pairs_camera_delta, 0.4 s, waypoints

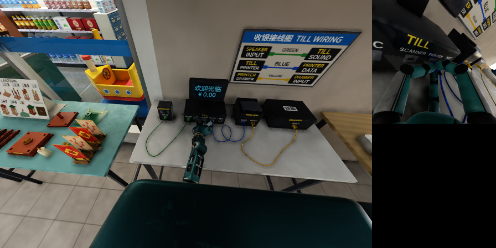R 167 -11 826, 65 -47 60, 76 42 -49, 2, tips 0 -5 147, 10 6 151, -10 6 150. Base. Head -85 50. Camera 1488, 0 -64 -76

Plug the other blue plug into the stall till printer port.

position x=+1 y=+1 z=+6 rotation rx=-1.7 ry=+0.1 rz=-0.3 grip=+7 thumb thumb_x=+0 thumb_y=+11 thumb_z=-7 index index_x=-24 index_y=-14 index_z=-17 middle middle_x=+23 middle_y=-14 middle_z=-17 | base forward=+0 left=+0 turn_left=+0.0 | head pan=+0.1 tilt=+0.0
